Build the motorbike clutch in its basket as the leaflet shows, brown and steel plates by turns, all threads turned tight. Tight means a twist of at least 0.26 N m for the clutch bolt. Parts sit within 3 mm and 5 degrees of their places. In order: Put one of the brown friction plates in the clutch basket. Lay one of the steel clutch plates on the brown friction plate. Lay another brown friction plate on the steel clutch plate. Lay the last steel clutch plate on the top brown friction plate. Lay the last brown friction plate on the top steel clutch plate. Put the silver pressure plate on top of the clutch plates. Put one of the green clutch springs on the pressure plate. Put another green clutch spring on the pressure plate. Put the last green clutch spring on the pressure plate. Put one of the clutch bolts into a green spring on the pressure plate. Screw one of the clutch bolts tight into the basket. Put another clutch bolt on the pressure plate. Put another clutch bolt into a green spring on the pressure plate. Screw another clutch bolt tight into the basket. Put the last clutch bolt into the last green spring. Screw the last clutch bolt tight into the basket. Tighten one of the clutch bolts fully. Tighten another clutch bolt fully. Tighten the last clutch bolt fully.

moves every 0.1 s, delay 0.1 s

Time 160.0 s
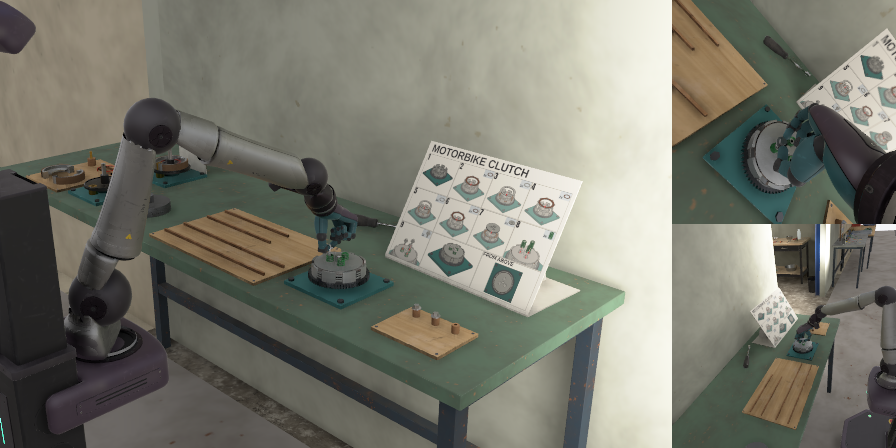C521 R497676675500600500550500587005t517533605i518560608m506544567r490542559l478541553e420588605

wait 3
R500502499
R501502499
R501503499
R500503499
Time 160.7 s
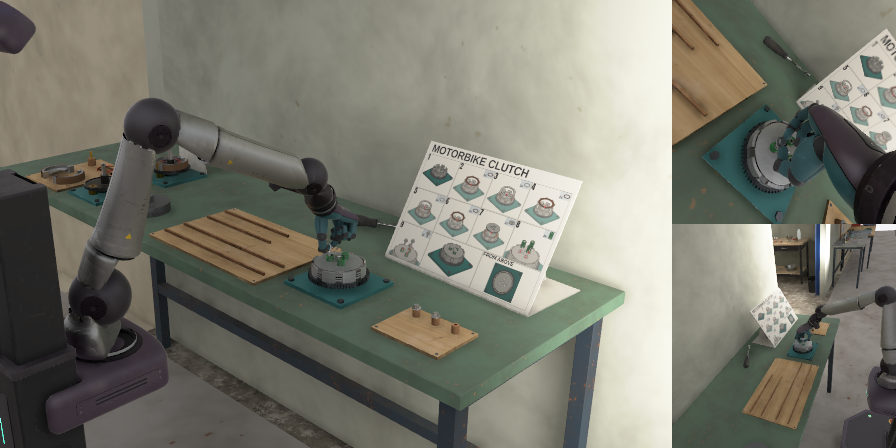C521 R498676675500600500550500587005t517533605i518560608m506544567r490542559l478541553e420588605

Rt499501499
hold
R500501499
hold
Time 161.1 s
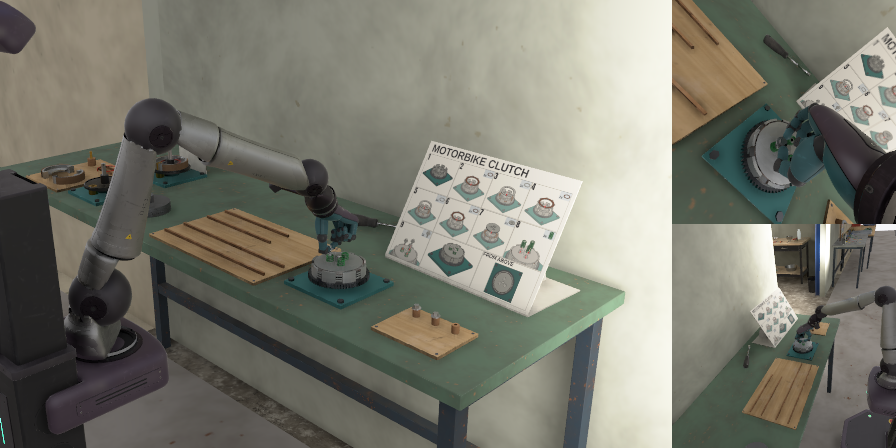C521 R498677674500600500550500587005t517533605i518560608m506544567r490542559l478541553e420588605

hold
hold
R500501500
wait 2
R500501500
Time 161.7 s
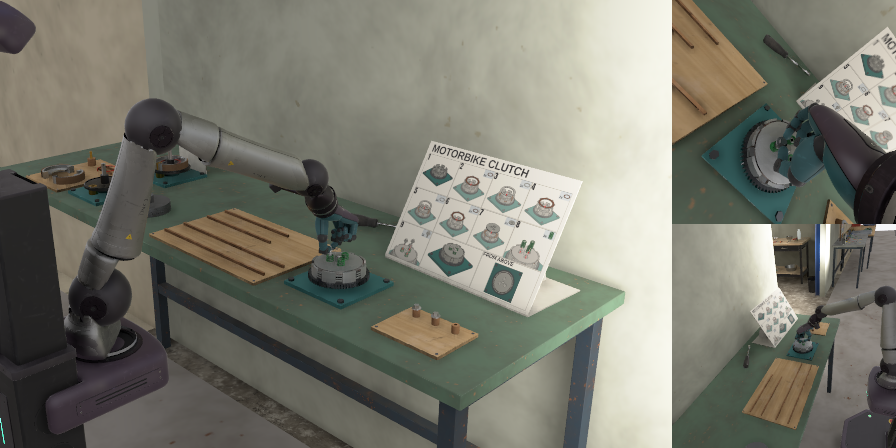C521 R498677674500600500550500587005t517533606i518560608m506544567r490542559l478541553e420589605

R499502500
hold
hold
R499501499
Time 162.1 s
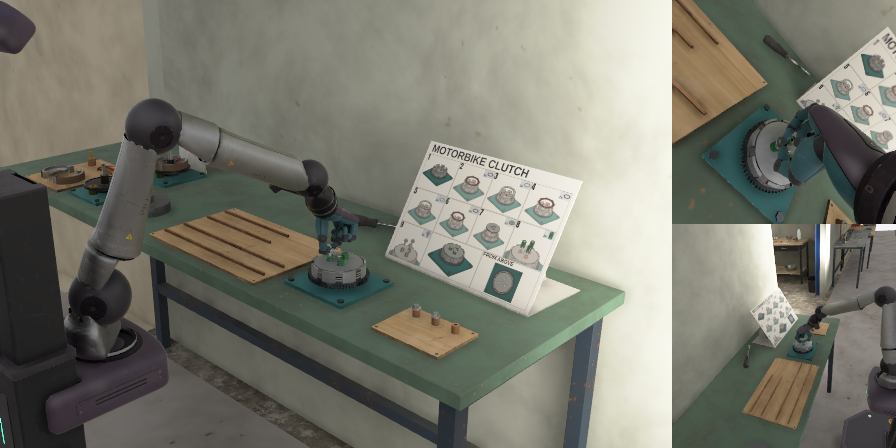C521 R498677674500600500550500587005t517533606i518560608m506544567r490542559l478541553e420589605

R500501499
R500502499
hold
hold
hold
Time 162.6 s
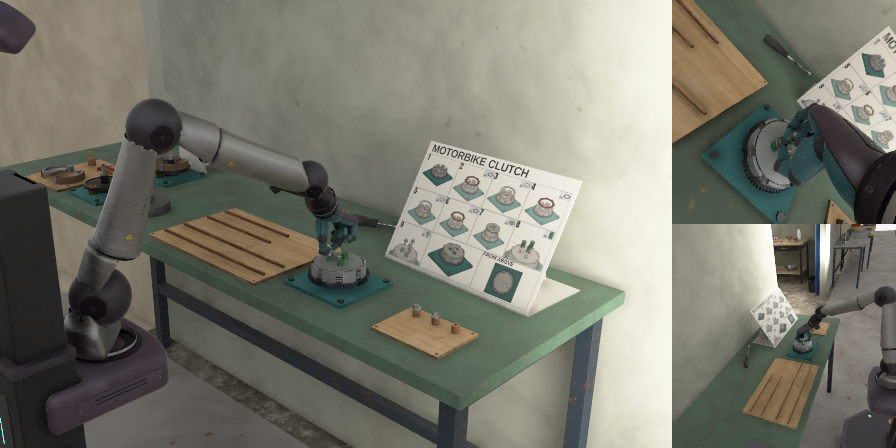C521 R498678674500600500550500587005t517533606i518560608m506544567r490542559l478541553e421589605

hold
R500502500
R500504500
R500506500
R499506499500502500500
R499505499500514500500
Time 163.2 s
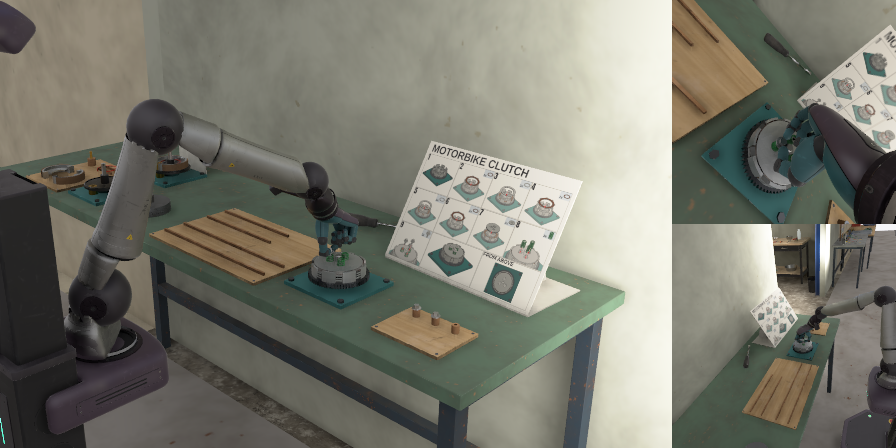C521 R498679674500600500550500587005t517532606i518561608m506544567r490542559l478541553e421589605

R498504499500529500500
R498503499500540500500
R498503499500544500500
R498503499500544499500
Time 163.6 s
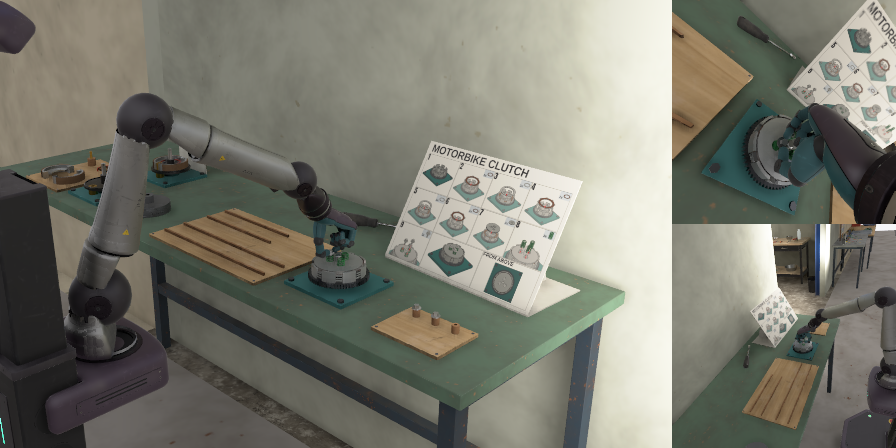C521 R498679674499600500573501568005t516532606i518561607m506544567r490542559l478541553e416587609

R498503500500543499500t501502499i501495498m500500498r500500499l500500499
R498503500500545499500
R498502500500547499500
R498502500499551499500i501494498m500500499r500501498l500500499
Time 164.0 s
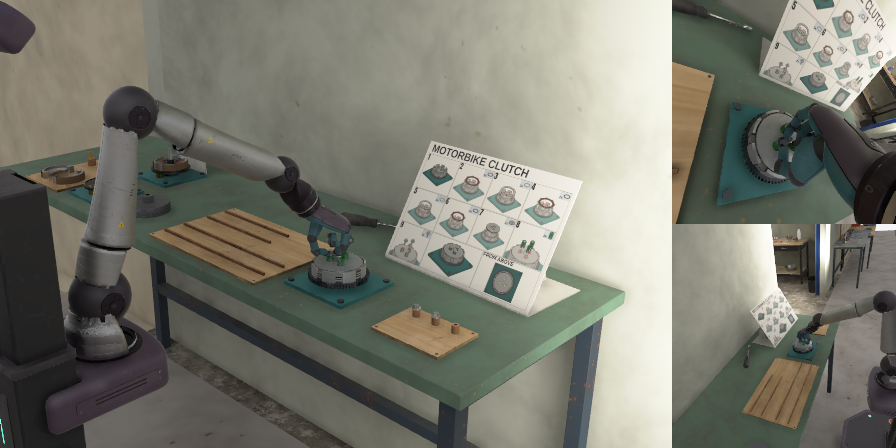C521 R497679674499600500597501526005t516532606i518561607m506545565r490542558l478541553e407586620

R499502500499557499500e498511542
R499502500499562499500t501501499i501495499r500501499
R499502500499566499500
R499502501499567499500t501503498i501494498
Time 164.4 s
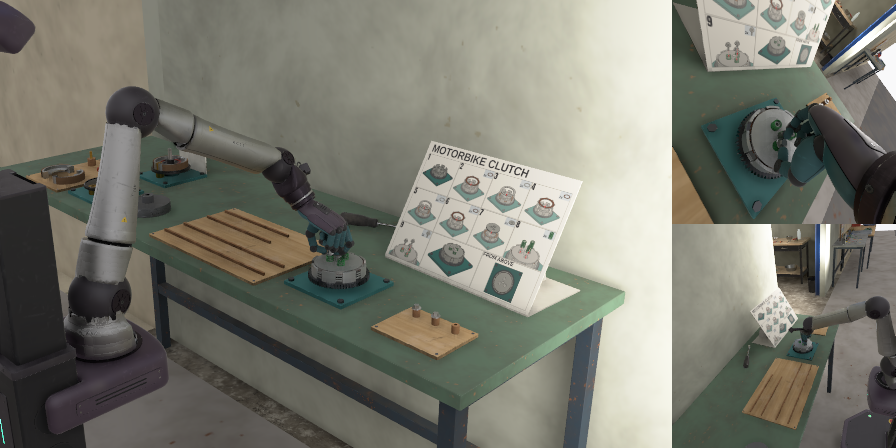C521 R497679674500600500594501465006t516532606i518560607m506545564r490543557l478541552e405589632

R499503501499567500500
R499503502500567500500
R499503502500567500500m500500498r500500499l500501499
R500503501500557500500
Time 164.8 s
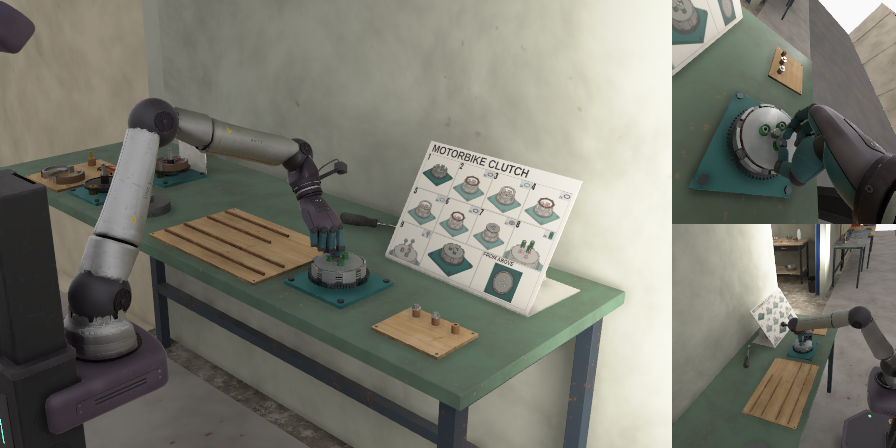C521 R496679674500600500545500411006t516532607i518560608m506545564r490543557l478541552e411598648

R500503501499538501500
hold
hold
hold
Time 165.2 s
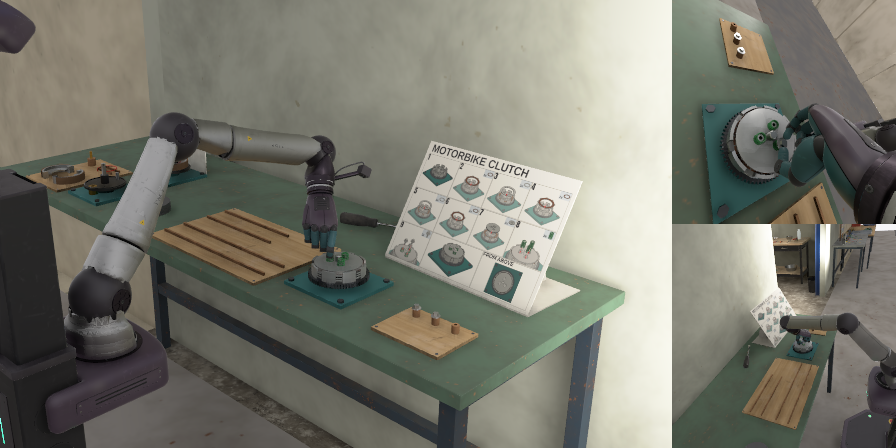C521 R496679674500600500505500400006t516532606i518560608m506545562r490543556l478542551e419607657

hold
Rt502503498i501496498
Rt501501499i500498499
Rt500499500i500501500
Rt500496501i500503500
hold
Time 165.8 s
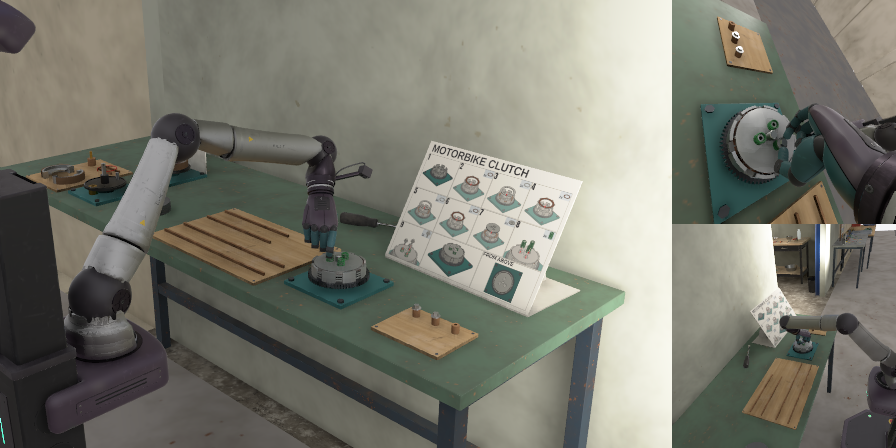C521 R496679674500600500504500400006t516532606i518561607m506545562r490543556l478542551e419608657

hold
R500500499t500500499i499502500m500499503r500499502l501499502
R500497499t501500499m500499507r500499504
R500494499500497500500t502505499i500497500m500499511r500498510l501497508
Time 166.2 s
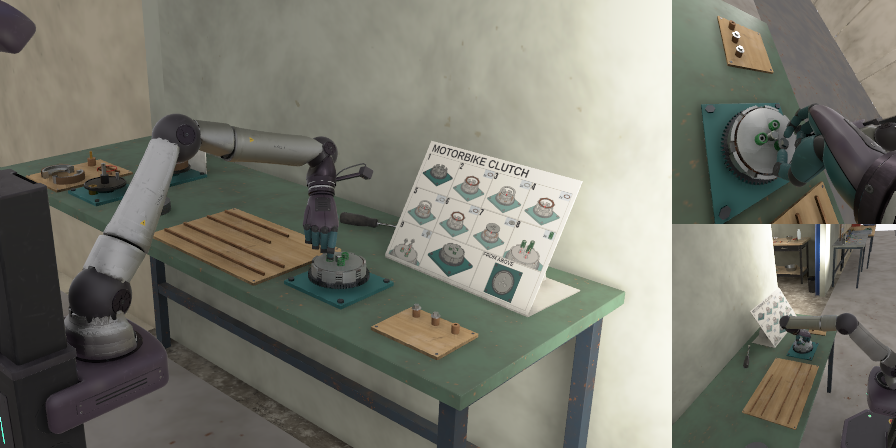C521 R496680674500600500504500400011t516529607i518564607m506544564r490542557l478541552e419608657

R500494499500479499500t501503499i500498499r500499508l501498507
R500496498500456500500t501503500i500497500
R500499498500438500500t500501499i500498499r500500501
R500500498500429500500t500501501i500499501
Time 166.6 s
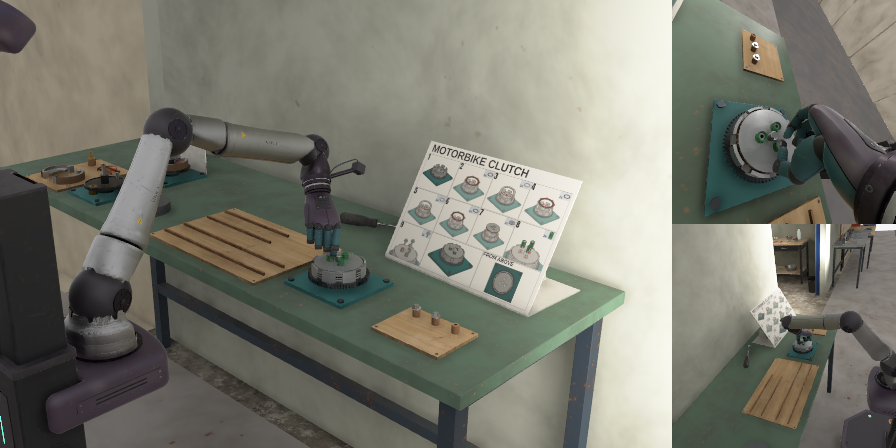C521 R497678674500600500530500405006t517532606i518562607m506543574r490541566l479539559e416604655

R500501499500425500500t500501499i500498499
R500501499500425500500t500501501i500500501
R500501499500429499500t500502499i500498499
R500501499501434499500t500500501i500500501
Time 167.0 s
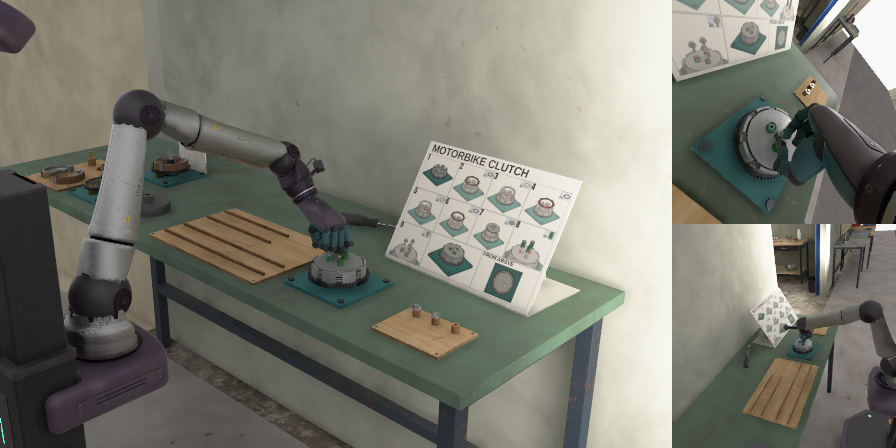C521 R497678674499600499590501457004t517533606i518561607m506543574r490540566l479539559e406592639

R500501500501440499500
R500500500501447499500
R501500500501452499500
R501500499501456499500
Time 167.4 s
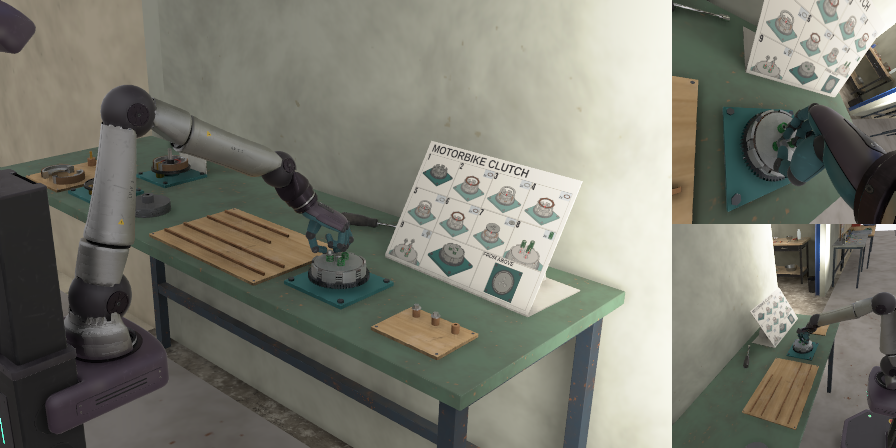C521 R497678674499600499598501521004t517533607i518561608m506543574r490540566l479539559e405586624

R502500499501457499500
R502500499501458499500
R502500500501457500500
R501501501501454500500
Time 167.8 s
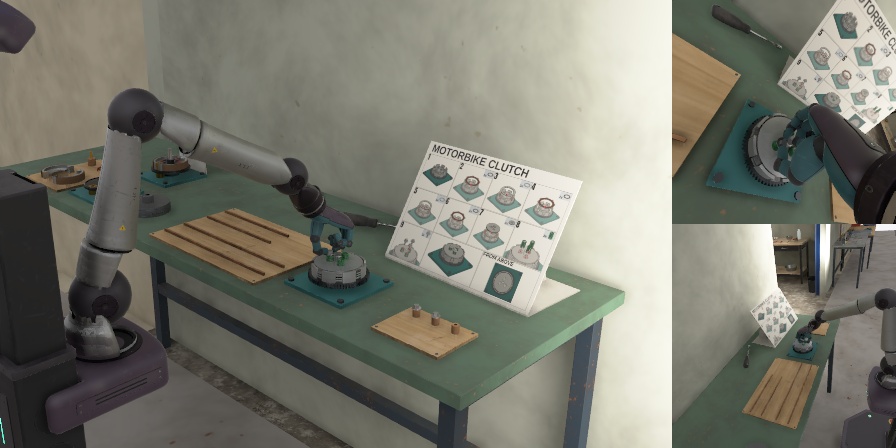C521 R497678674500600499577501564004t517533607i518561608m506543574r490540566l479539559e411586614

R500501502501445500500e546516468
R500500502501436500500
R500500501501430500500
R500500501501426500500
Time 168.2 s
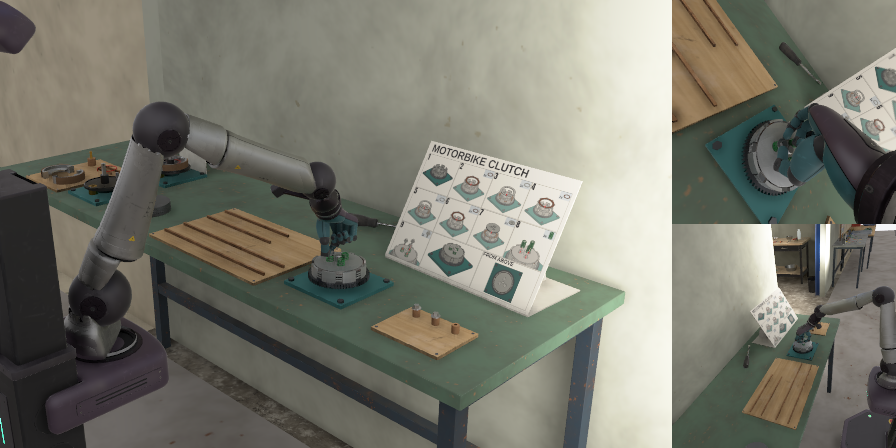C521 R497678675500600499526501596004t517533607i518561608m506543574r490540566l479539559e424590605

R500501500501425501500
R500502500501424501500
R499503500500425501500
R499504499500432501500t500504500i500495500
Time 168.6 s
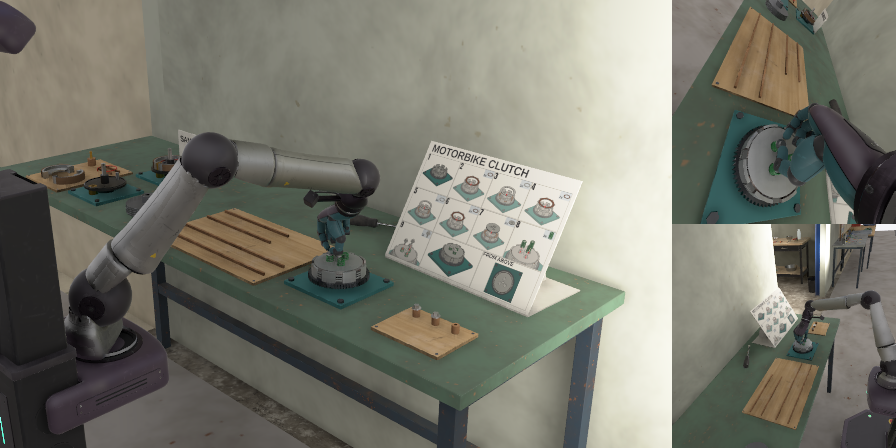C521 R497678675500600501446500584004t517533607i518561608m506543574r490540566l479539559e445603602

R499504499499453501500
Rt500504500i501495500
R499503499498491500500t500498499i500499499
Rt501502497i501496497m500500499r500500499l500500499
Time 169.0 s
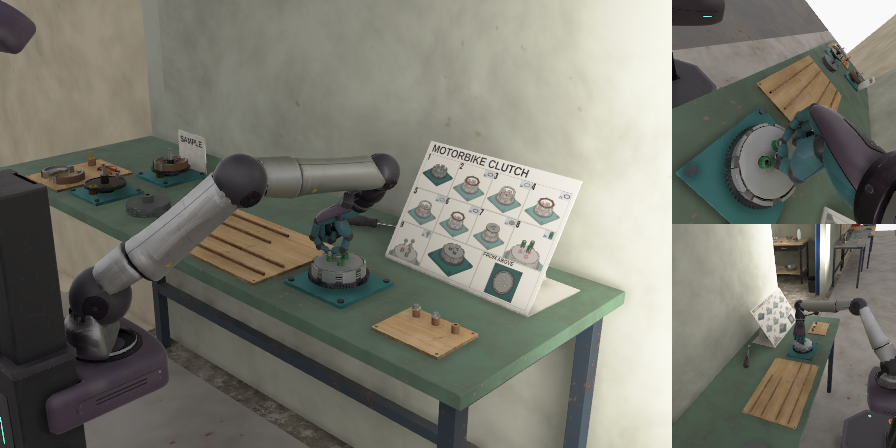C521 R497678675499600501412499548000t517536607i518557609m506543574r490540566l479539559e457615610

R499503499t501505496i502492495m500500497r500500497l500500497
R500502499499506500500t501508496i502491495l501500497
R500502498500527500500i501492496m500500497r500500497
R500502498500550500500i501491496m500500497r500500497l501501498
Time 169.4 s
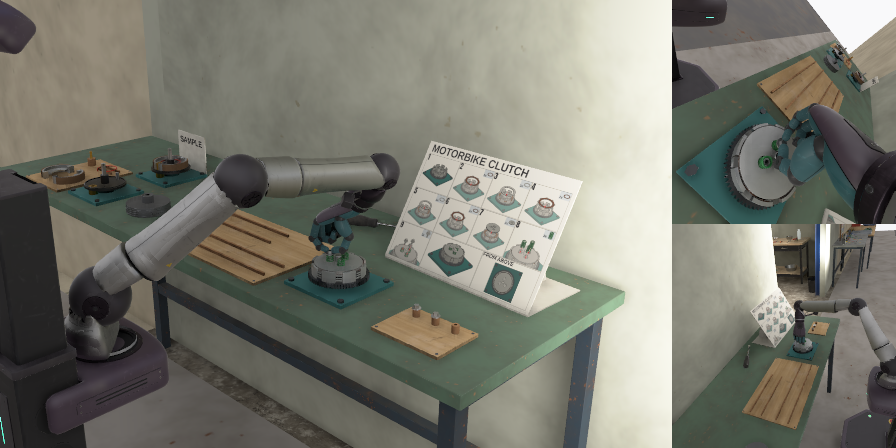C521 R497679676500600500413500549000t518536605i519557607m506543571r490540563l479539557e457615610

R501502498500567499500m500500497l500500498
R501502498500574500500m500500497r500500497l500500498
R501502497500575500500m500500497r500500497l500500498
R500502496500575500500
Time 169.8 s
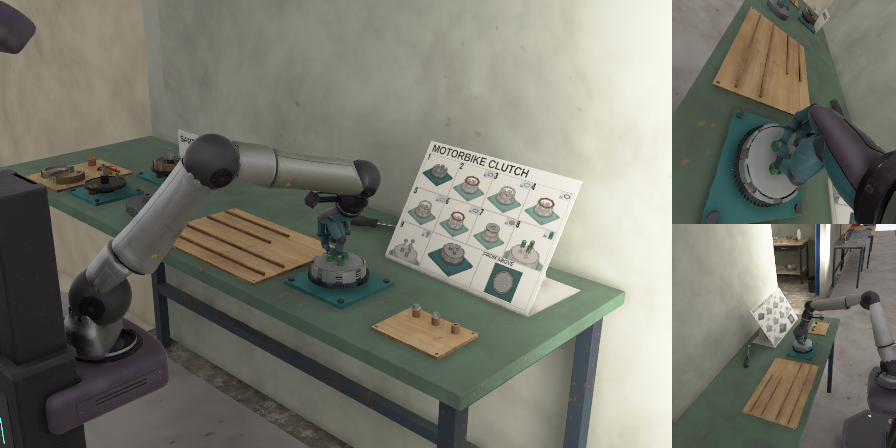C521 R498679675500600500465500593000t517535605i519556608m507543567r490540560l479539554e446603602

R500502496500574500500m500500497r500501498l500501498
R499503496500571499500
R499503496500562499500
R498503497501554499500m500501498r499501499l500501499
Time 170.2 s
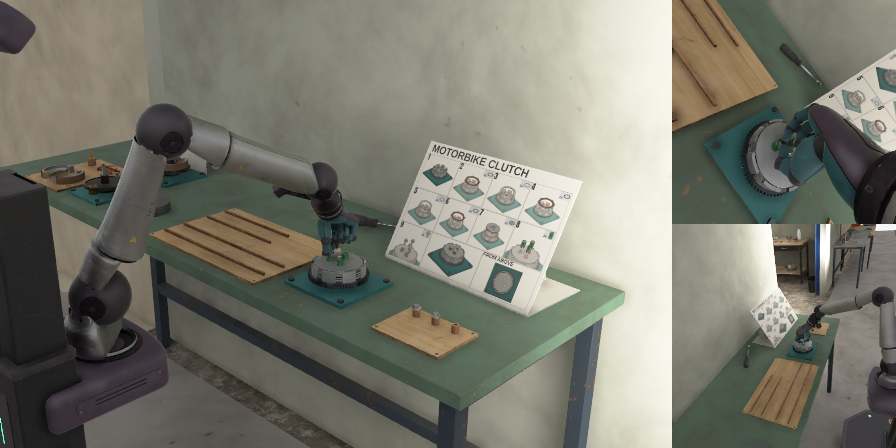C521 R498679675499600499543501590000t517535605i519556607m507543564r490541558l479540552e425591604

R498503497501547499500
R498503498500545499500
R498503498500543500500m500501500r500501499l500501499
R498502498500543500500
